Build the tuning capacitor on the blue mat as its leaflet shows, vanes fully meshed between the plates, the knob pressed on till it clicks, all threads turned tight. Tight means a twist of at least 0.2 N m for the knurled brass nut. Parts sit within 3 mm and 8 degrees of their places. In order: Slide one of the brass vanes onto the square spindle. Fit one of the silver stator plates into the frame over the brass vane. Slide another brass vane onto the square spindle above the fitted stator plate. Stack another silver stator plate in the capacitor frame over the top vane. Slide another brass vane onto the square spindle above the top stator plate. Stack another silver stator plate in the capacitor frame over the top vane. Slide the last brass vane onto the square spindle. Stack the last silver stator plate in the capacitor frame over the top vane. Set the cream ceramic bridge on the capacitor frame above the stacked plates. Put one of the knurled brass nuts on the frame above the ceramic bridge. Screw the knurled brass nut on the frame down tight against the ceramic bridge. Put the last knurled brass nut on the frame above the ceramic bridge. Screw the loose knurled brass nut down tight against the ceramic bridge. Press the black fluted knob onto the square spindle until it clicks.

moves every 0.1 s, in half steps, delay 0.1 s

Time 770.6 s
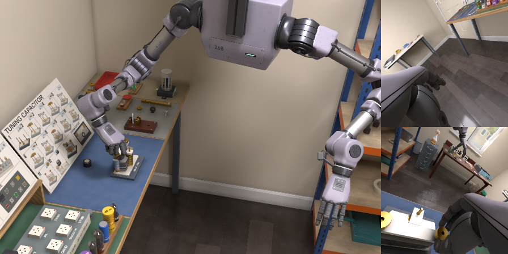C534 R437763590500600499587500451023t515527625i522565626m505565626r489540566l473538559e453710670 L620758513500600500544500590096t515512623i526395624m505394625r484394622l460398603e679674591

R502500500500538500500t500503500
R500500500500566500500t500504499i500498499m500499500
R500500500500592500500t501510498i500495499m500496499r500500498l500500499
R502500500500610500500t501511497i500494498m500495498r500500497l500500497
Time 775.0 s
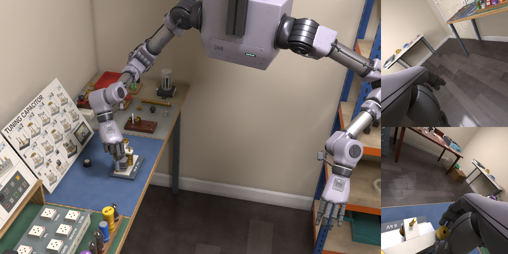C534 R437763591499600501559502419030t515524624i522569626m505569626r489540566l473538560e454706682 L620758513500600500544500590096t515512623i526395624m505394625r484394622l460398603e679674591

R500498500500440498500t500505500
Rt500504499i500497499m500498499
R500500502502506498500t500508498i500495498m500496498r500500498l500500498
R500500502502538498500t501513497i499493498m500494498r500500497
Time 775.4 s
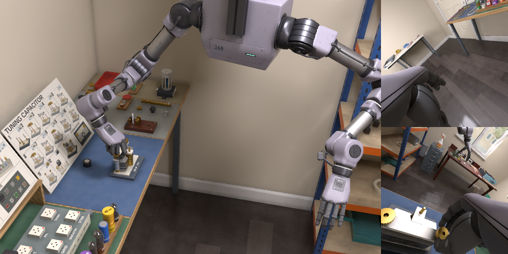C534 R437763591500600499589500454022t515528625i522564626m505565626r489540566l473538560e453710669 L620758513500600500544500590096t515512623i526395624m505394625r484394622l460398603e679674591

R500500502500566500500t501514496m500494498l500500497
R500500500500592502500i499493499m500494498r500500497
R500500500500610500500t502512497i499493498m500493498r500500497l500500498
R500500500498616500500t502509498m500493498l500500498
